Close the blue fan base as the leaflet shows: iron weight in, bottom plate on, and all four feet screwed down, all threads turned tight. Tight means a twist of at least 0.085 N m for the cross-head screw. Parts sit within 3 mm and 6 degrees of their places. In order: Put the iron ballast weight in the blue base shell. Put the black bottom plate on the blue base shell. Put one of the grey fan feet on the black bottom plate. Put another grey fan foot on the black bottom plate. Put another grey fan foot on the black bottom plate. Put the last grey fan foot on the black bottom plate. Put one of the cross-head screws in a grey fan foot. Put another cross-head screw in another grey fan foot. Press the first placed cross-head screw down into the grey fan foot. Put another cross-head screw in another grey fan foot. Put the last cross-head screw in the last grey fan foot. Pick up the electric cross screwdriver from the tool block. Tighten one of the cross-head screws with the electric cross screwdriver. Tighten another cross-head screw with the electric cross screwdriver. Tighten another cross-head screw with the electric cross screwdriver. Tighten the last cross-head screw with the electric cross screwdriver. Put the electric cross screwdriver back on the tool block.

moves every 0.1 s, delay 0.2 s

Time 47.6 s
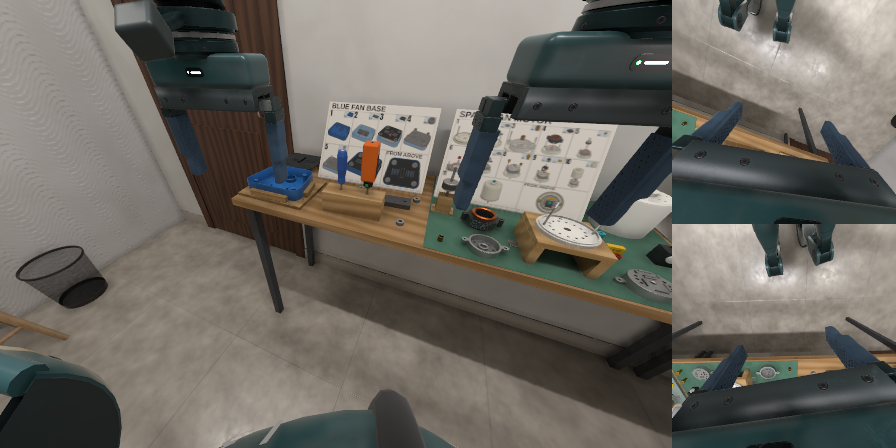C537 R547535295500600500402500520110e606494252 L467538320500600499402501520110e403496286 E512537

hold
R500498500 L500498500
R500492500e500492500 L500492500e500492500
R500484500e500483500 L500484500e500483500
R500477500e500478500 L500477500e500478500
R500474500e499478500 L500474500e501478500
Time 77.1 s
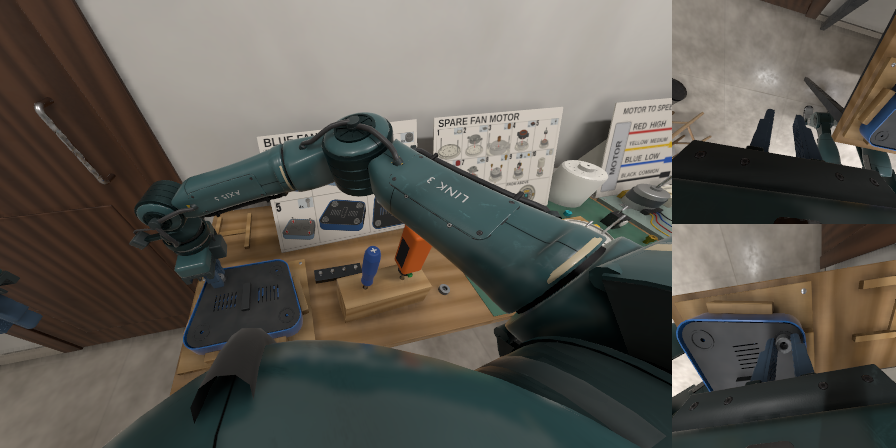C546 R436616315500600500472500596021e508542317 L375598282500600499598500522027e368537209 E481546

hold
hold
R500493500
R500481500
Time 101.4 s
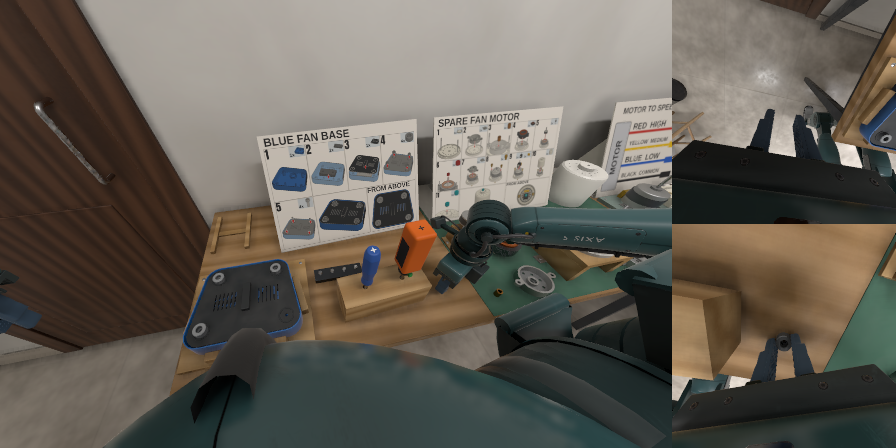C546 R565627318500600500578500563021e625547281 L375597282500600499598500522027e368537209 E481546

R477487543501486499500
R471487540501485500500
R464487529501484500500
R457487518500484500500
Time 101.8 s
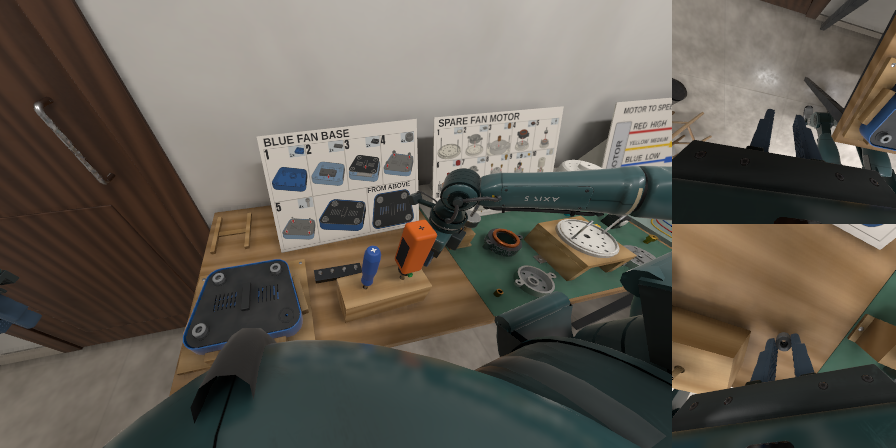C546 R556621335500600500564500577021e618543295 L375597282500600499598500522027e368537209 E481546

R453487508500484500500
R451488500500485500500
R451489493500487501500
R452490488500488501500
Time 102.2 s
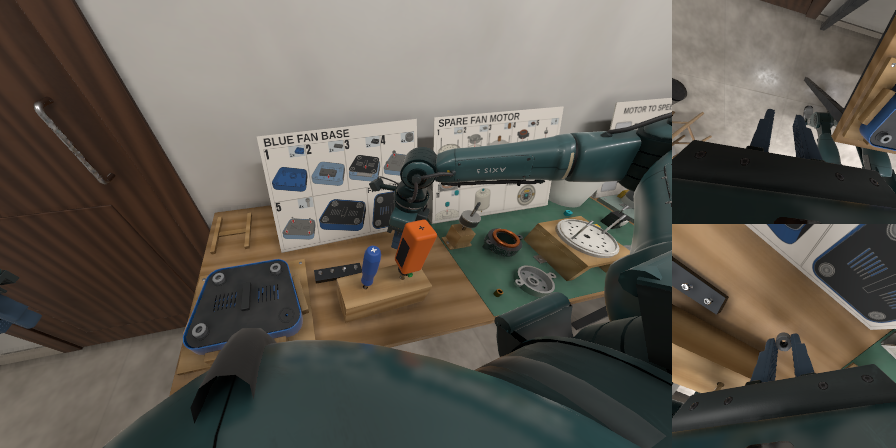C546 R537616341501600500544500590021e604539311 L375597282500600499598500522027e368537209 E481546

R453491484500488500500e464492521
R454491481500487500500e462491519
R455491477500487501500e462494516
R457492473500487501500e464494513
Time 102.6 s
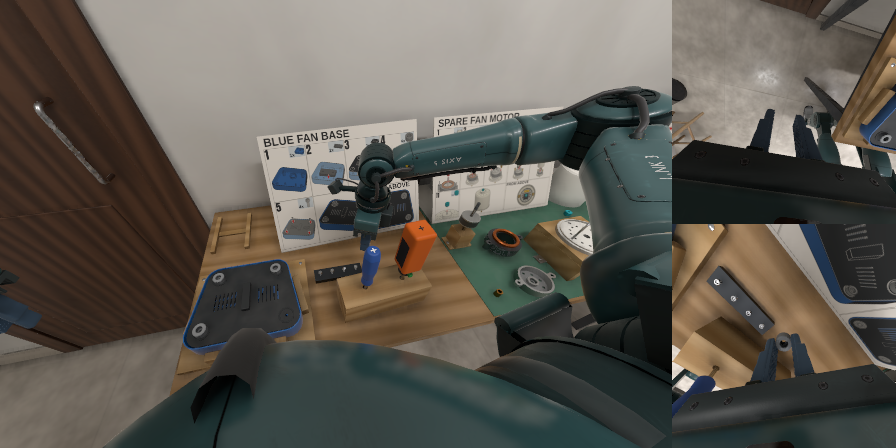C546 R516612336501600500526500597021e589537322 L375597282500600499598500522027e368537209 E481546

R461494469500486501500
R463494466500486500500
R466495463500486500500
R468496461499486501500
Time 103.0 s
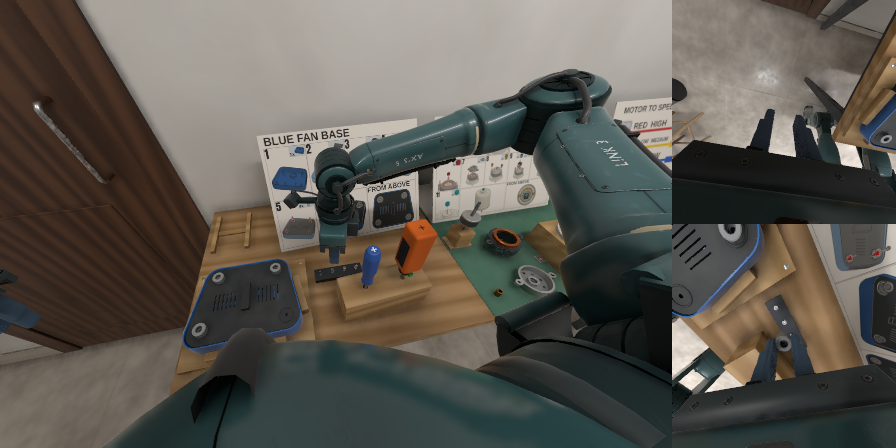C546 R498608323500600500505500600021e572534328 L375597282500600499598500522027e368537209 E481546

R470496460499487501500
R470497460500487500500
R473499464500488500500e459497498
R478501471500490500500
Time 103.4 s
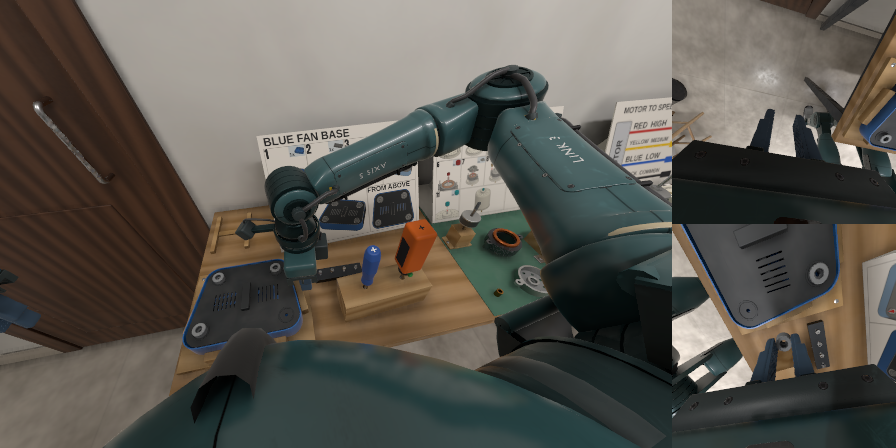C546 R484606306500600500484500599021e555533330 L375597282500600499598500522027e368537209 E481546

R487508482500494500500
R495514492
R499510498499500501500
R500503500
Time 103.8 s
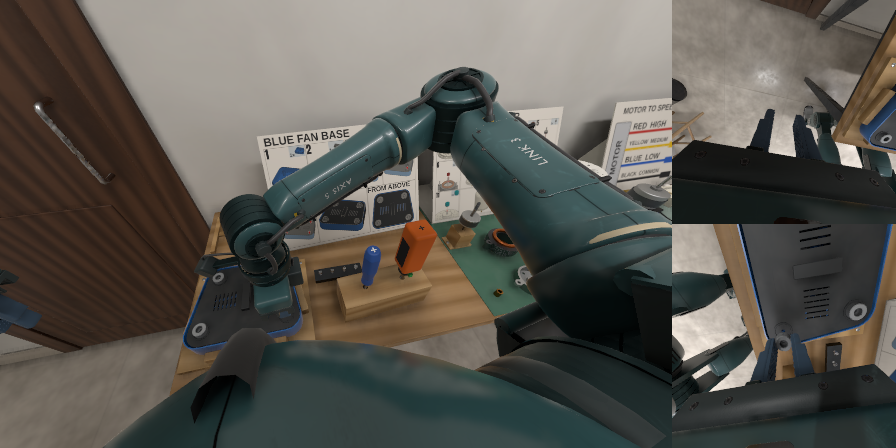C546 R476609296501600501472500596021e540533329 L375597282500600499598500522027e368537209 E481546

hold
hold
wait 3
R500506501
R500512501
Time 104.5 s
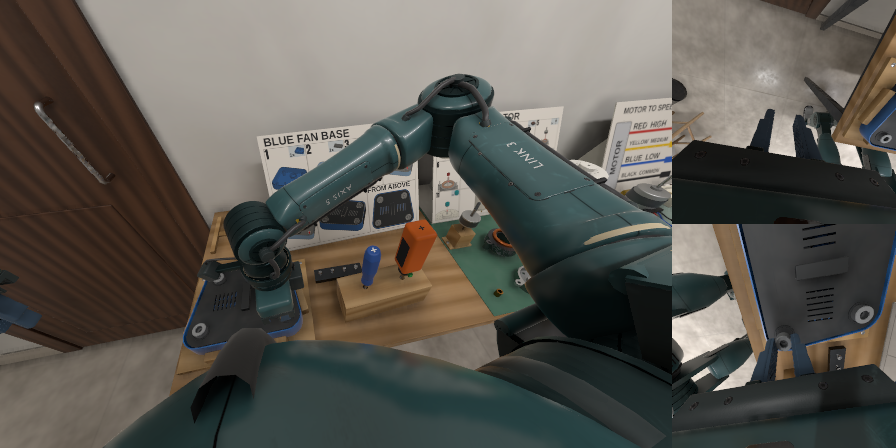C546 R476610295500600500472500596021e539535329 L375597282500600499598500522027e368537209 E481546

R501512500
R500508500
R500504500
hold
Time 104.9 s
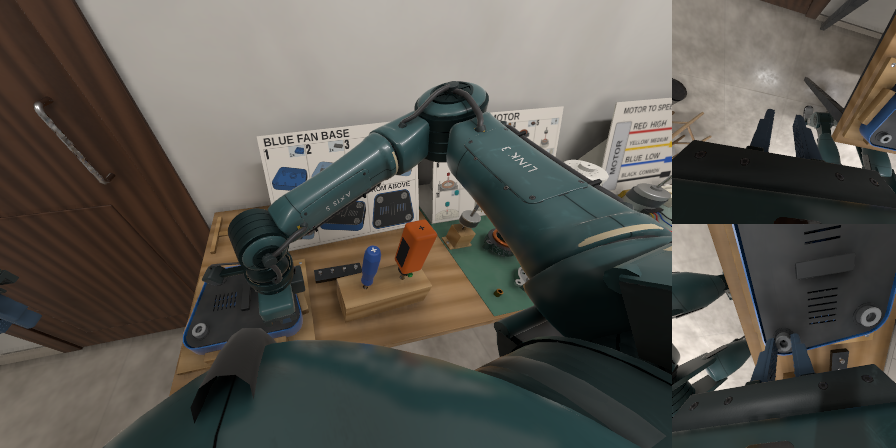C546 R476614296500600500472500596021e539537329 L375597282500600499598500522027e368537209 E481546

hold
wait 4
R500500500500500500511
hold
hold
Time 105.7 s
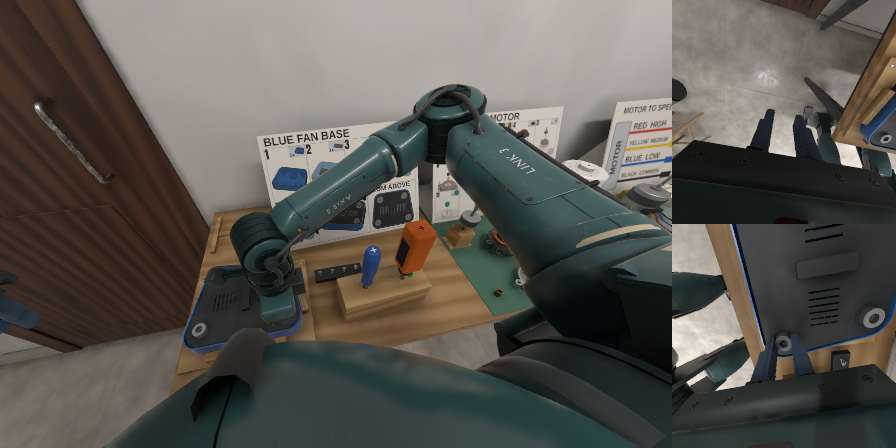C546 R476615296500600500472500596021e539538329 L375597282500600499598500522027e368537209 E481546

hold
R500495500
R500485500
R503480507500500500487
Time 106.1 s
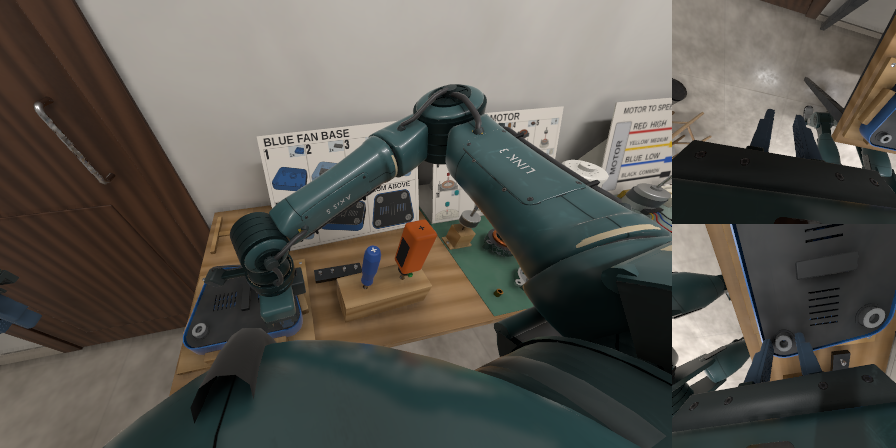C546 R476615296500600500472500596032e539538329 L375597282500600499598500522027e368537209 E481546

R510480520
R517488531
R519498537
R521505540
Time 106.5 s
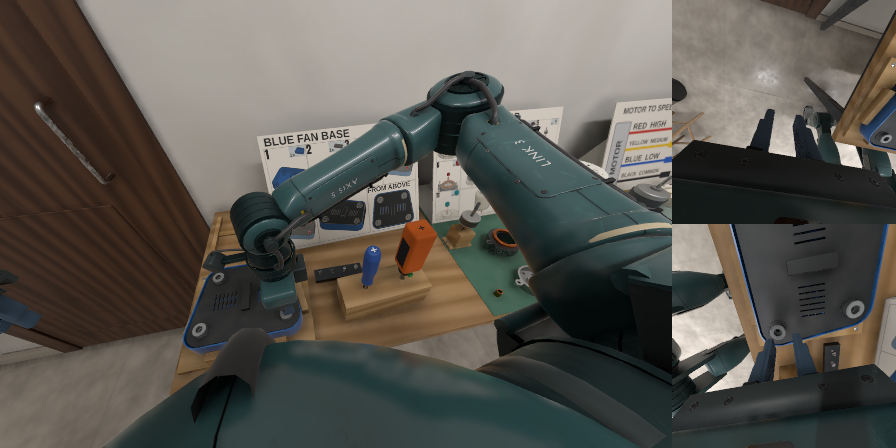C546 R478608300500600500472500596020e544534330 L375597282500600499598500522027e368537209 E481546

R521507539
R520510535
R516514529
R509517518e508506500
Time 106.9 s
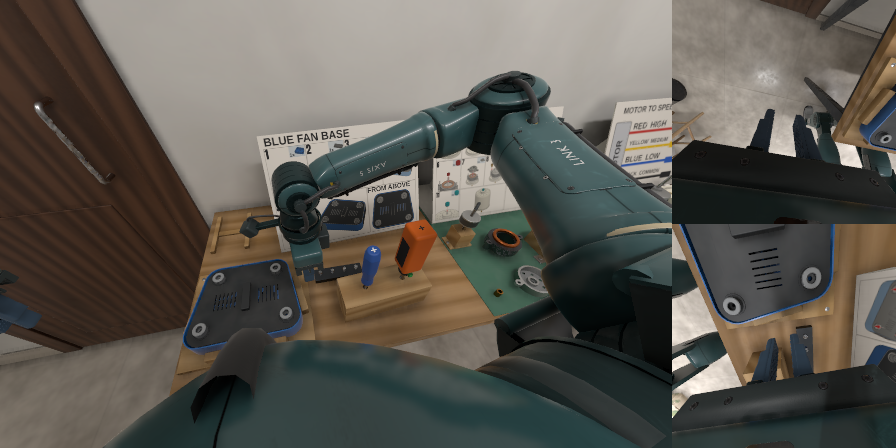C546 R487608316500600499472500596019e558535330 L375597282500600499598500522027e368537209 E481546

R504519508e500505500
R501515502e497506502 Le501499500
R500507499
hold
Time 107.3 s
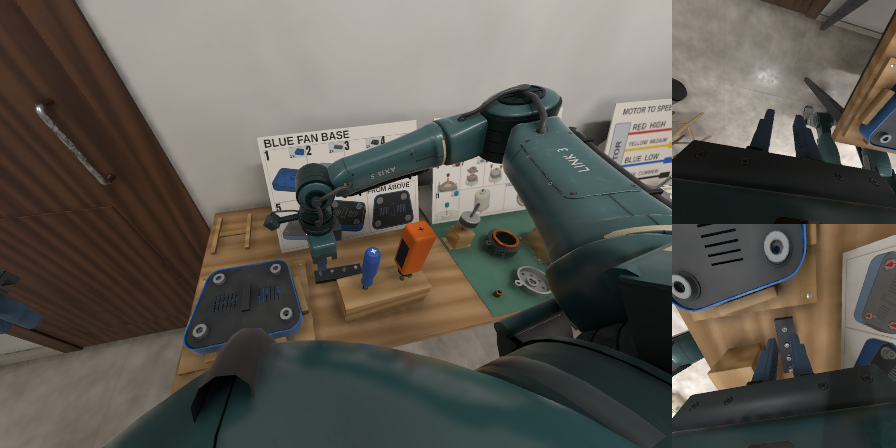C546 R491615325500600499472500596019e563538330 L375597282500600499598500522027e367537209 E481546

hold
hold
hold
hold
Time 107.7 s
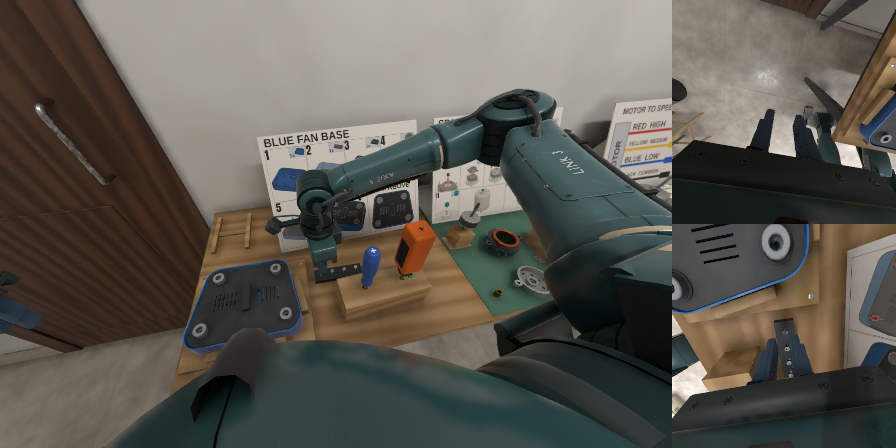C546 R492618325500600500472500596019e562539330 L375598282500600499598500522027e368536209 E481546

hold
R500510501
R500519501
R500518501
R501513501
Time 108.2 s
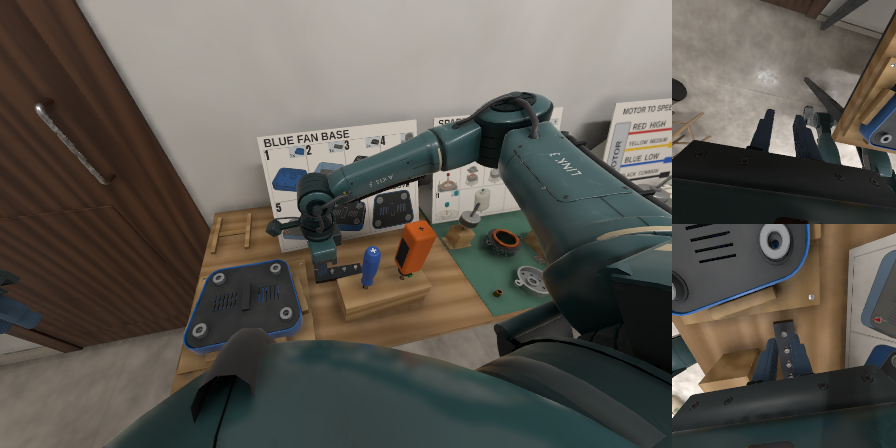C546 R492620325500600500472500596019e562540330 L375598282500600499598500522027e368536209 E481546

R501507500501500500500
hold
hold
hold
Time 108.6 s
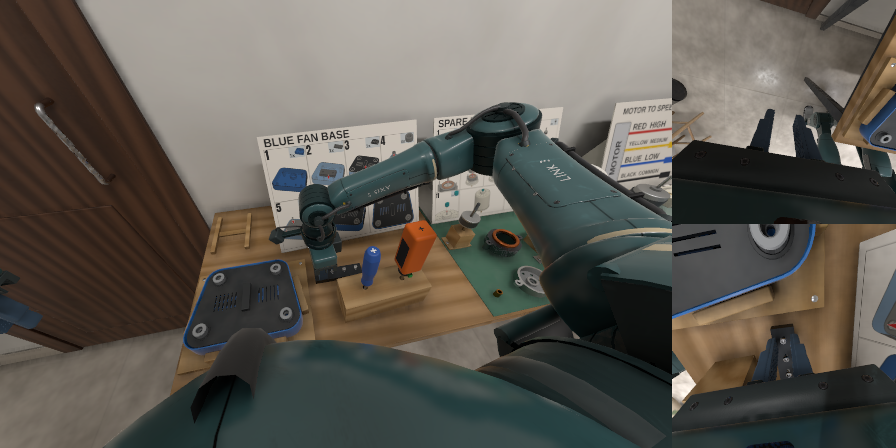C546 R492625325500600500472500596019e561544330 L375598282500600499598500522027e368536209 E481546

R500500500500500500482
hold
hold
hold
hold
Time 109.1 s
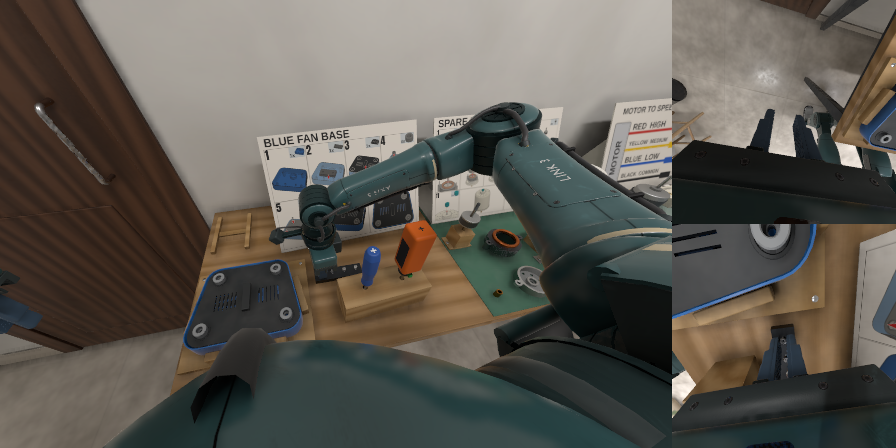C546 R492625325500600500473500596009e561543330 L375598282500600499598500522027e368536209 E481546

hold
R500488500
R499474500
R494462500
R487458499
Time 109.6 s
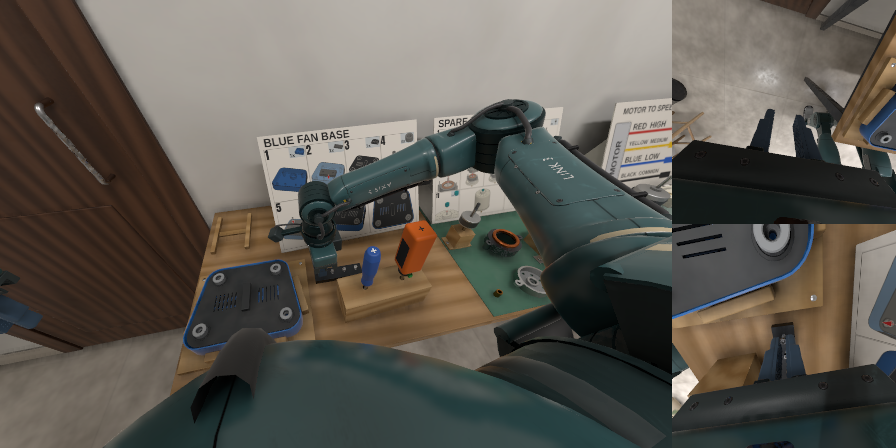C546 R492622325500600500472500596008e562543330 L375598282500600499598500522027e368536209 E481546

R472466496
R459479493e459487500
R452489492
R449495492
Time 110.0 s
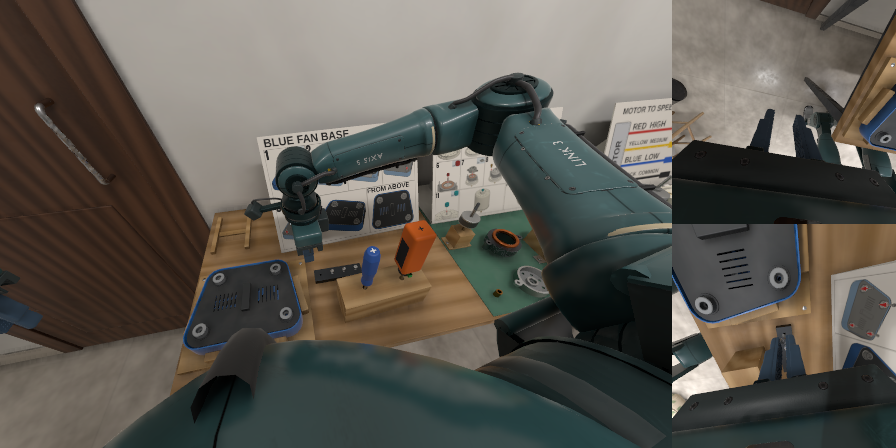C546 R483606324500600500472500596008e558535330 L375598282500600499598500522027e367536209 E481546

R449497491
R449498491
R449497492
R450497492
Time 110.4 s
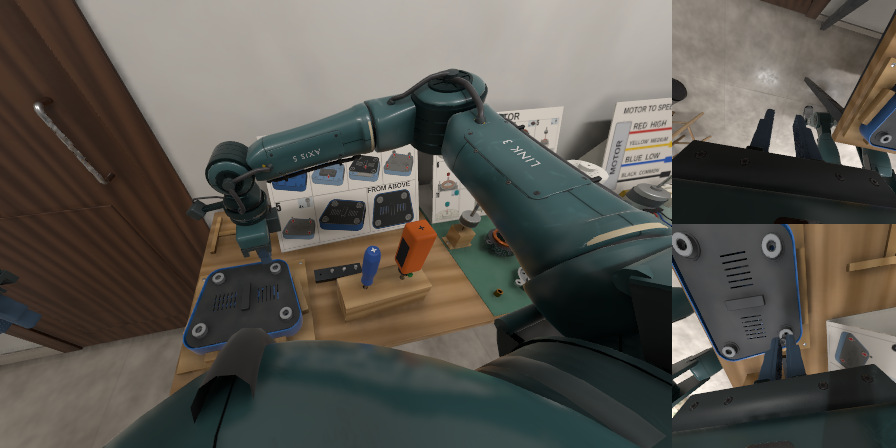C546 R461603320501600500472500596008e536534328 L375597282500600499598500522027e368536209 E481546

R456499493
R463501494
R478507497
R491512499
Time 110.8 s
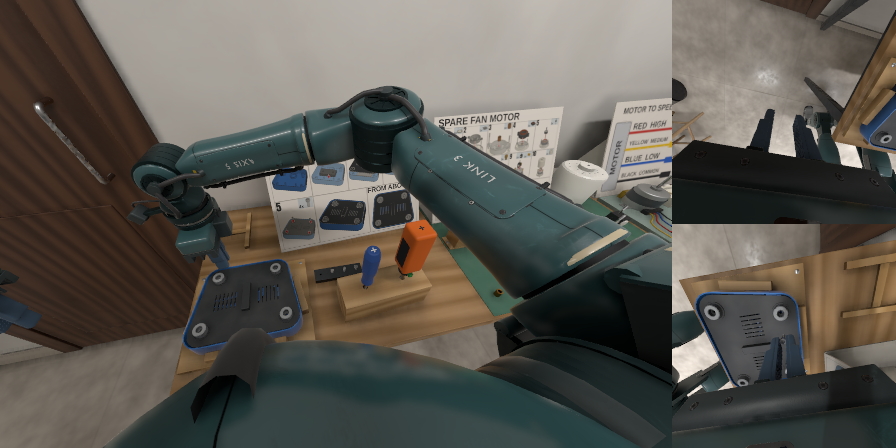C546 R441602316501600499472501596008e516536321 L375597282500600499598500522027e368536209 E481546

R498510501
hold
hold
hold
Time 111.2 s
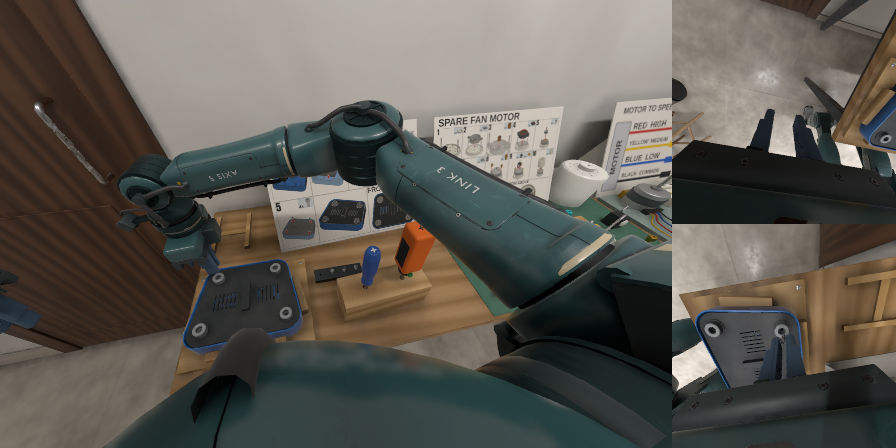C546 R436606316500600500472500596008e510539318 L375597282500600499598500522027e368536209 E481546

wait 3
R501507499
R501513498
R501513498
R500510499
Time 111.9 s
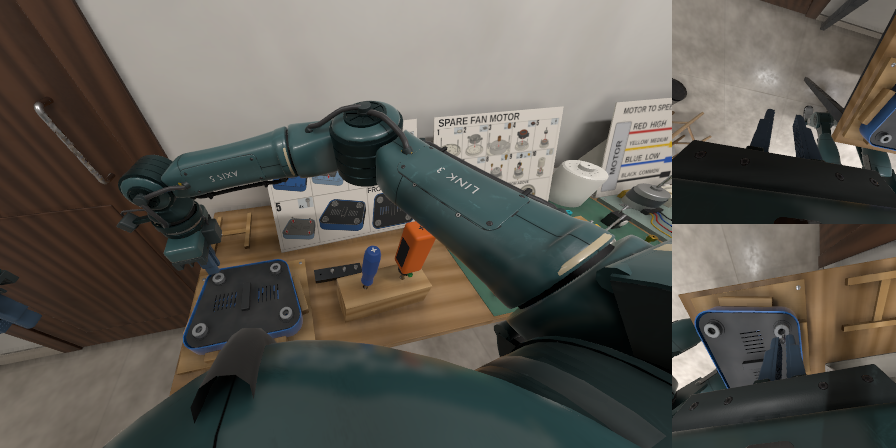C546 R436607316500600500472500596008e510540318 L375597282500600499598500522027e368536209 E481546

R500508500
R500508500
hold
hold
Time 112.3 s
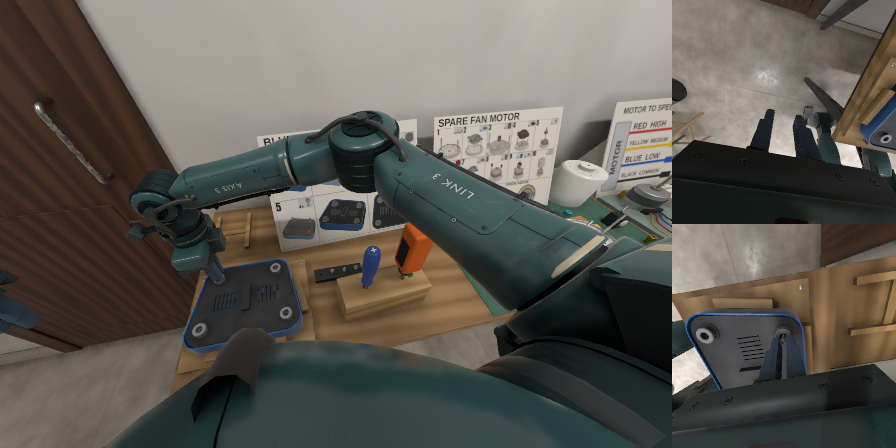C546 R437612315500600500472500596008e510542318 L375597282500600499598500522027e368536209 E481546

R500500500
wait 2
R500500500500500500510
R500500500500500500509
hold
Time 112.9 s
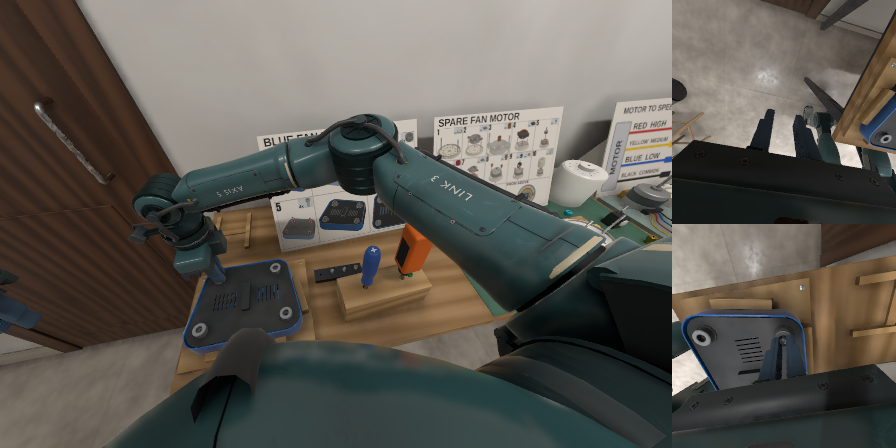C546 R437613315500600500472500596008e510543318 L375597282500600499598500522027e368536209 E481546

hold
R501493500
R503481500
R515478503
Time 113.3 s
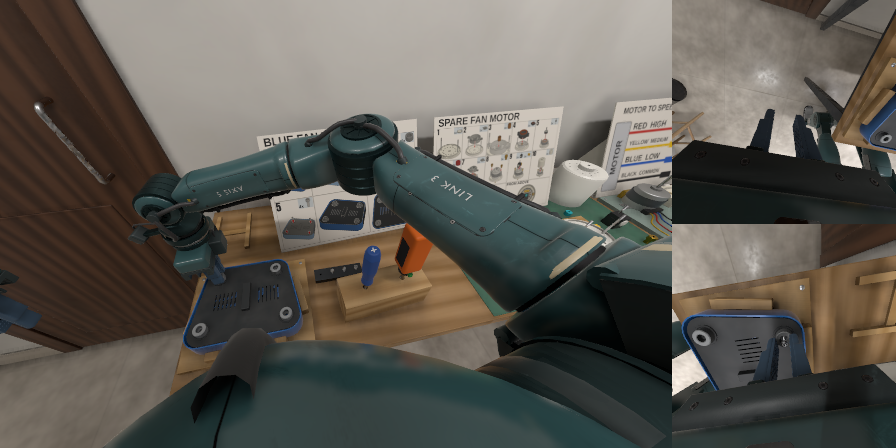C546 R437613315500600500472500596017e510543318 L375597282500600499598500522027e368536209 E481546

R534485507
R549493509
R553497510
R553500510
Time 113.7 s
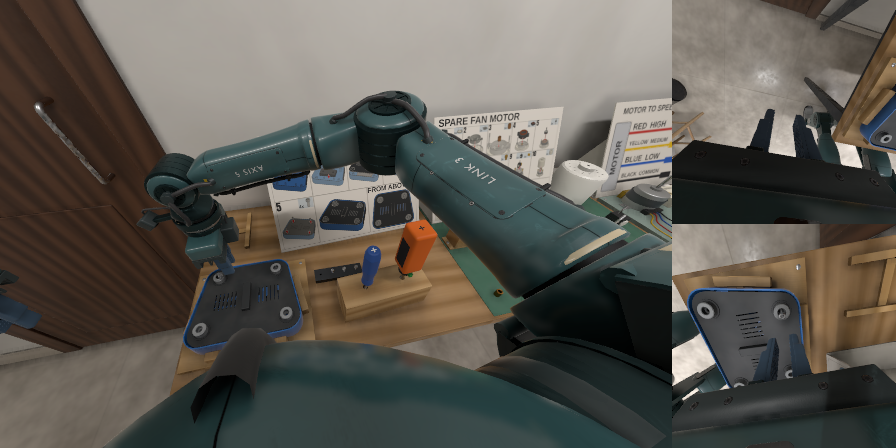C546 R447605317500600500472500596017e518538322 L375597282500600499598500522027e368536209 E481546

R553501510e550492511
R553500509
R553500509499499499500
R553501510
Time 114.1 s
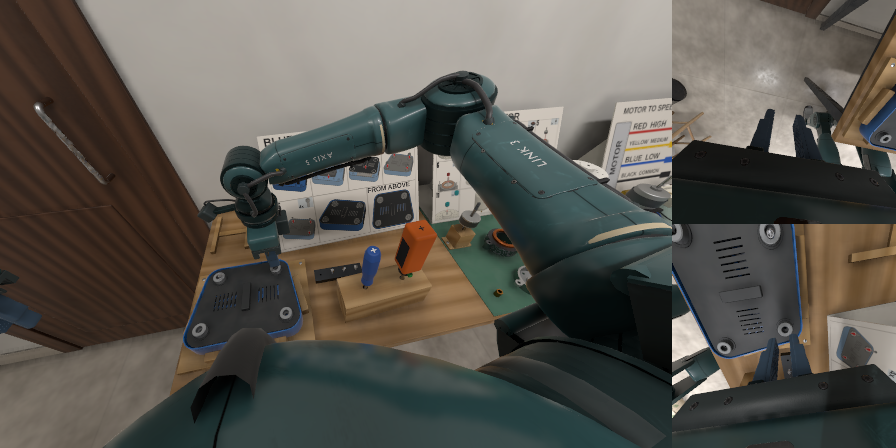C546 R470605321499600501472499596017e540534329 L375597282500600499598500522027e368536209 E481546

R552503510
R544509508
R531518505
R517523502
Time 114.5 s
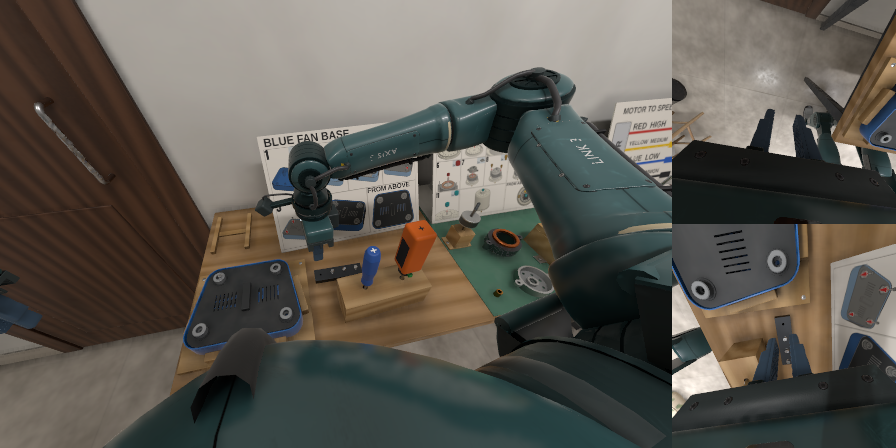C546 R492606326500600500472500596017e563534330 L375598282500600499598500522027e368536209 E481546

R507525501e503508500
R501519500 Le500500500
hold
R500501500
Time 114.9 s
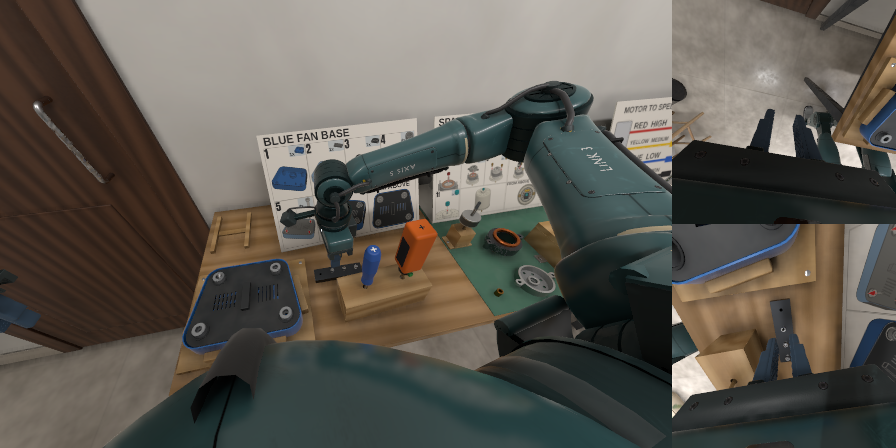C546 R499615327500600500472500596017e570536328 L375597282500600499598500522027e368536209 E481546

hold
hold
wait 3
R499510500
R499520500500501501500
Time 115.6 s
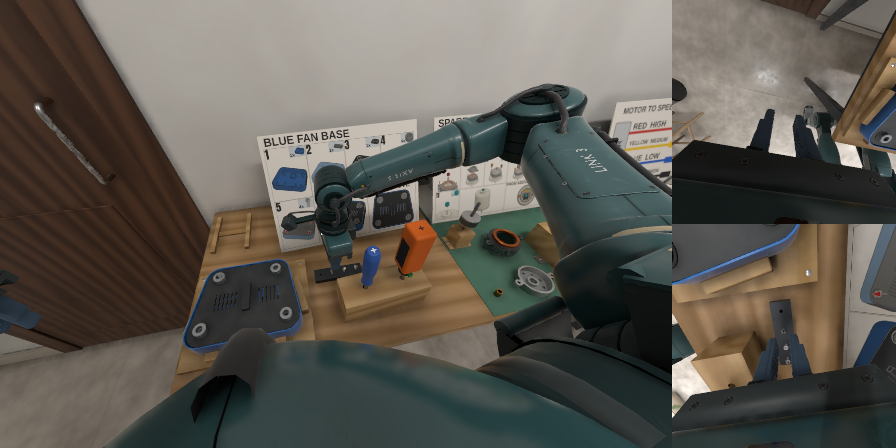C546 R499617326500600500472500596017e570538329 L375597282500600499598500522027e368536209 E481546

R500520500
R500514499
R500507499
hold
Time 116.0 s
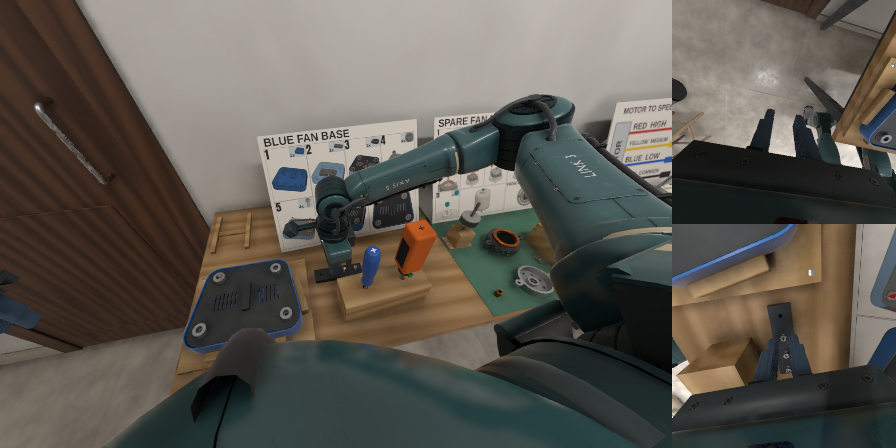C546 R499623327500600500473500596017e569541329 L375597282500600499598500522027e368536209 E481546

hold
R500500500500500500483
hold
hold
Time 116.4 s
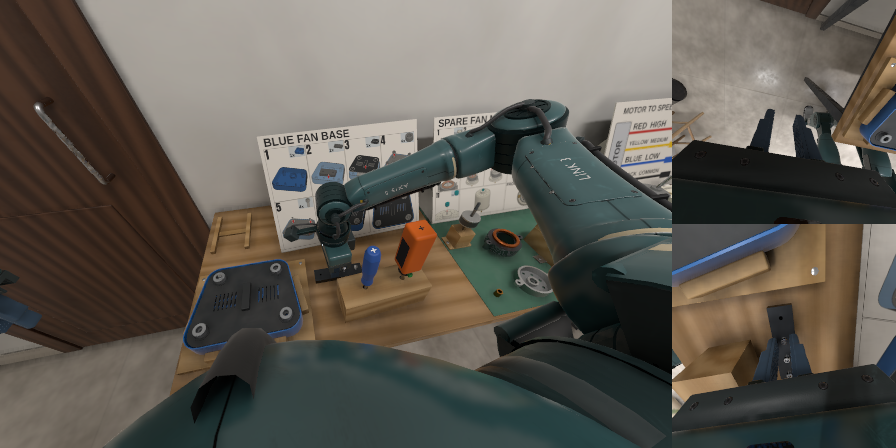C546 R499625326500600500473500596017e568542329 L375597282500600499598500522027e368536209 E481546

hold
hold
hold
R500487501
R499472500
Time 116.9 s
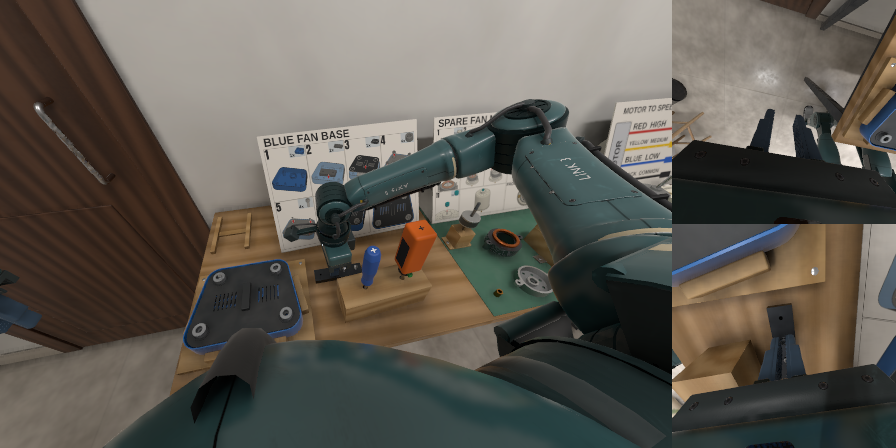C546 R499625326500600500473500596008e568542329 L375597282500600499598500522027e368536209 E481546

R493460496
R485458491
R473468483
R462481476
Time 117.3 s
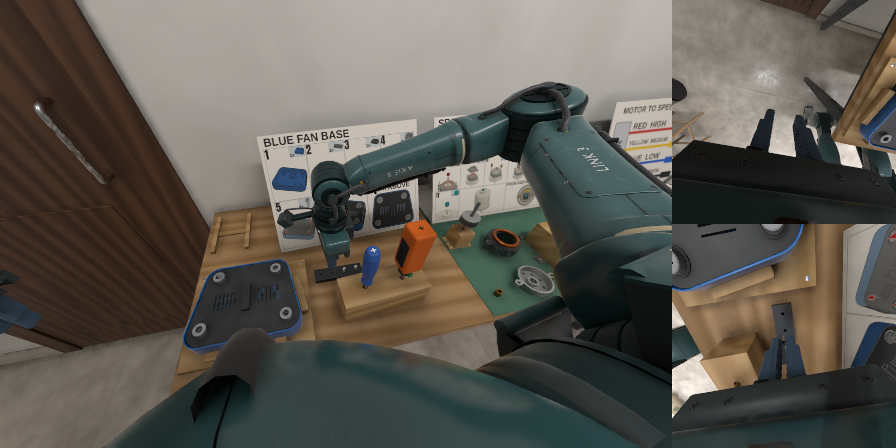C546 R497612325499600500473500596008e569537329 L375597282500600499598500522027e368536209 E481546

R456491472
R454496471e449496500
R454498471
R454497471
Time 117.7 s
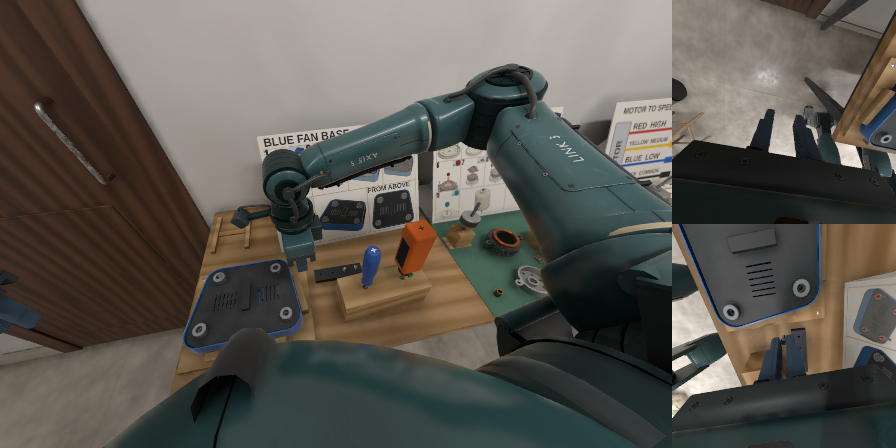C546 R480604315500600500472500596008e554533330 L375597282500600499598500522027e368536209 E481546

R454497471
R454498471501500500500
R455498471
R456498472
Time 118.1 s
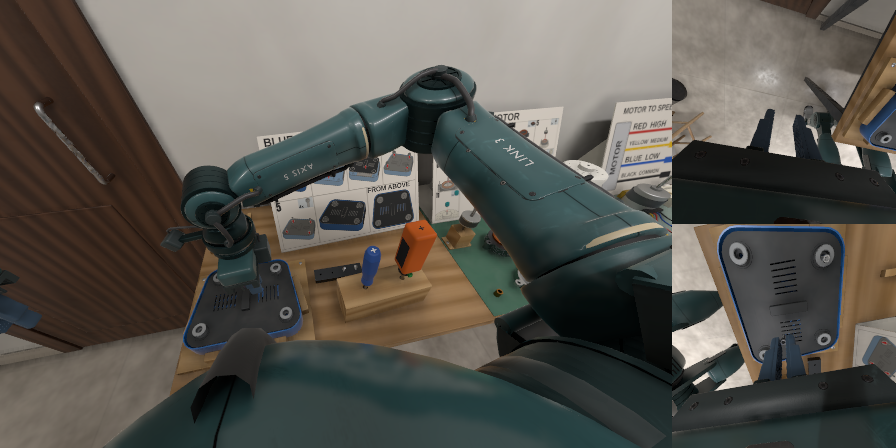C546 R460603302500600500472500596008e532532327 L375597282500600499598500522027e368536209 E481546

R459498474
R465500478
R478507487
R491512495
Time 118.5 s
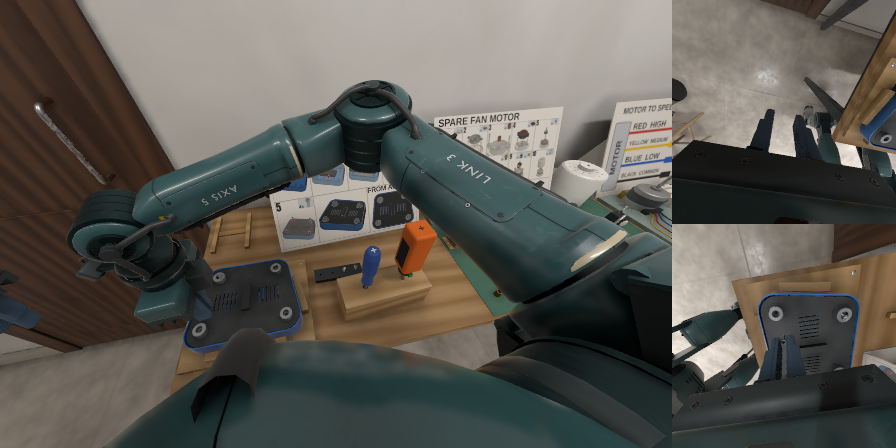C546 R441602290501600500472500596008e511534318 L375597282500600499598500522027e368536209 E481546

R498509500
R500503500
hold
hold
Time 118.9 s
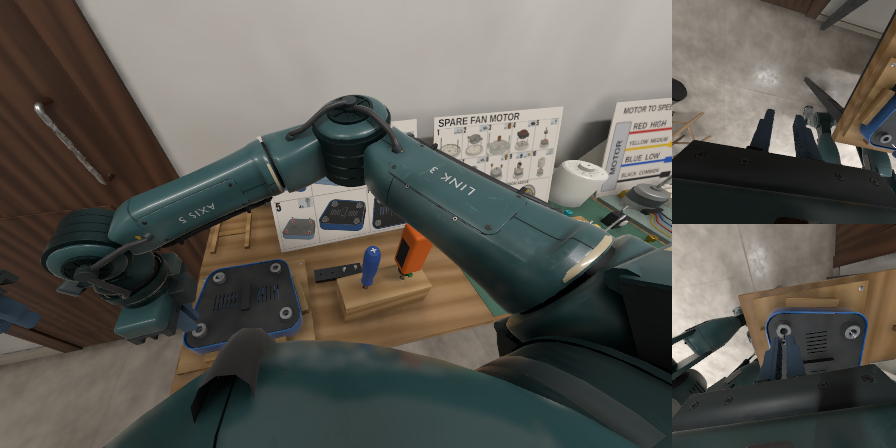C546 R437606287500600500472500596008e505537314 L375597282500600499598500522027e368536209 E481546

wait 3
R500507501
R500514501
R500514500
R500510500
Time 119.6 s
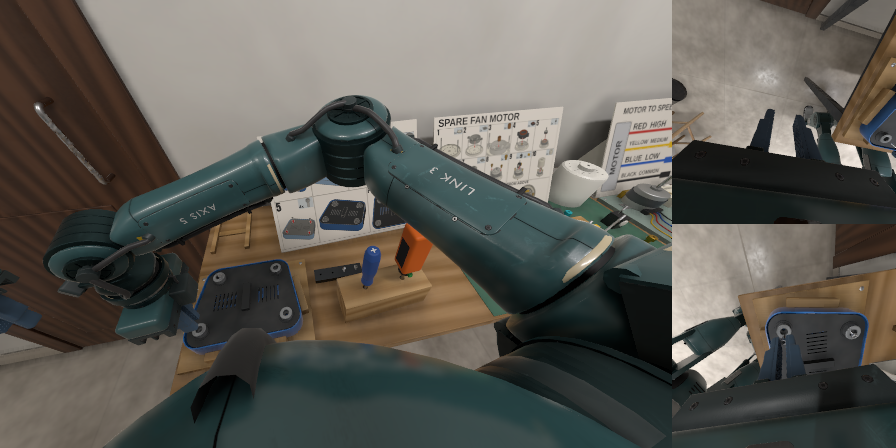C546 R437607288500600501473500596008e505537314 L375597282500600499598500522027e368536209 E481546

R500508500
R500508500
R500505500
hold
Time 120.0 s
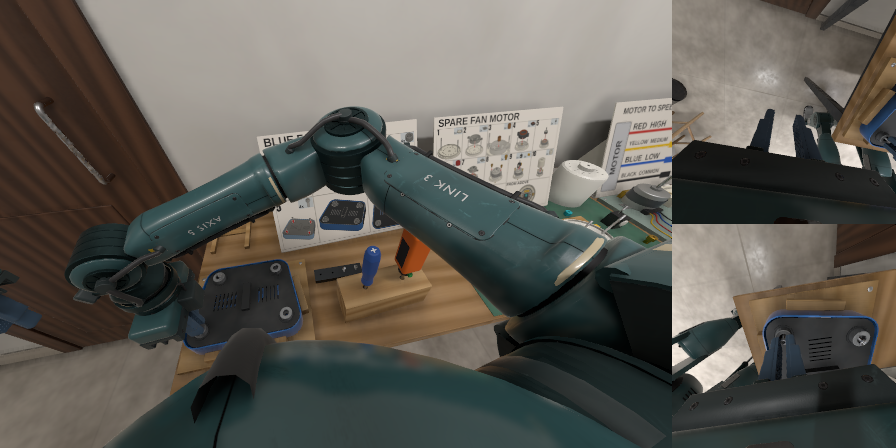C546 R437612288501600501472500596008e505540314 L375597282500600499598500522027e368536209 E481546

hold
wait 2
R500500500500500500510
R500500500500500500509
hold
